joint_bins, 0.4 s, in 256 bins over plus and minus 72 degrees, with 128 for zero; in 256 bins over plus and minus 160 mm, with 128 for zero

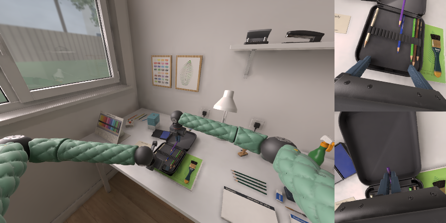R joints 77 20 -83 86 69 -91 88, 857 32 69, 13 -6 -99, -39 -92 0, 7. L joints 75 54 -97 132 39 -66 66, 640 131 51, 52 -22 -83, -39 -92 0, 104. Torso joints 588. Base. Camera 152 15 639, 89 13 -43, 14 -99 0

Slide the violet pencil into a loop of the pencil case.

127 128 128 129 128 128 128 0 128 128 128 128 128 128 128 240 128 128 128 128
